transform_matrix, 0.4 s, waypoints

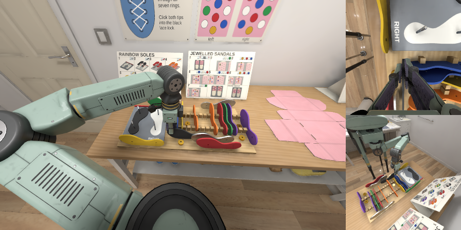R 560 28 79, 0 0 -100, 100 0 0, 5. Base. Head 3 45. Camera 237 4 496, 71 4 -71, 5 -100 0
matrix: 0.003 1.000 0.005 0.560 1.000 -0.003 -0.002 0.028 -0.002 0.005 -1.000 0.079; gripper: 0.005
base: 0.000 0.000 0.000
head: 0.051 0.785

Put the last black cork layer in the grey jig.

matrix: 0.011 1.000 0.005 0.561 1.000 -0.011 -0.003 0.030 -0.003 0.005 -1.000 0.171; gripper: 0.000
